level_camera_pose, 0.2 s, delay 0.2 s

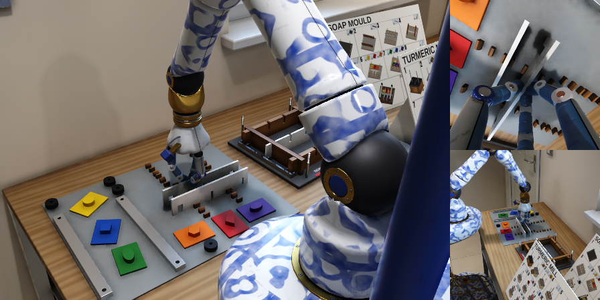R -75 614 833, 1 100 -1, -59 1 81, 0, tips 0 -10 146, 5 4 145, -5 4 146. Base. Camera 662, 0 54 84, 100 -1 0
R481653458501600499441501581000t500500500i500500500m500500500 B500500500

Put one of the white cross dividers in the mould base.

R481651458501600499441501581036t500529480i469480469m532480468
